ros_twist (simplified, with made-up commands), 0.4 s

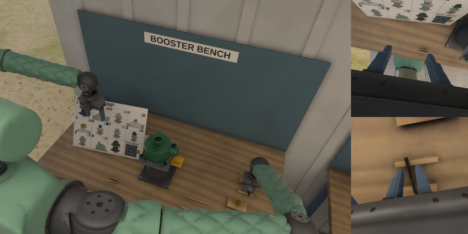R 688 -661 764, 0 0 -100, -7 100 0, 23. L 618 145 1062, 0 0 -100, -1 -100 0, 68. Base. Camera -151 -510 1997, 68 22 -70, 34 -94 4

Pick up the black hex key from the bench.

right_twist: {linear: {x: -0.002, y: 0.000, z: -0.001}, angular: {x: 0.00, y: 0.00, z: 0.00}}
right_gripper: {position: 0.000}
left_twist: {linear: {x: -0.001, y: 0.000, z: 0.000}, angular: {x: 0.00, y: 0.00, z: 0.00}}
left_gripper: {position: 0.068}
cmd_vel: {linear: {x: 0.000, y: 0.000}, angular: {z: 0.000}}
